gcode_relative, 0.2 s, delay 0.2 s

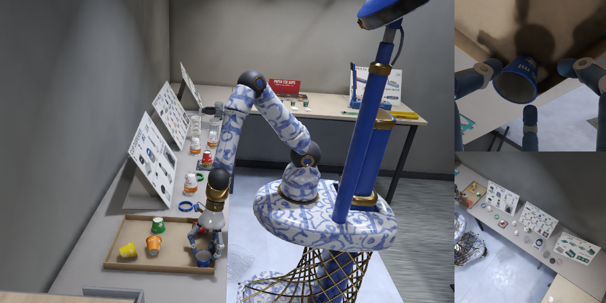R 394 264 57, 11 28 -95, -97 -16 -16, 65, tips 0 -41 147, 35 20 147, -35 20 147. Base. Camera 359 1110 877, -1 -89 -46, -100 -3 7

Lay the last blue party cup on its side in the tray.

G91 G1 X1.1 Y0.5 Z-3.2 A0.0 B0.0 C0.0 S52.3
M100 (thumb) 0.0 1.3 0.0
M100 (index) -1.7 -1.6 0.0
M100 (middle) 0.7 -1.1 0.0
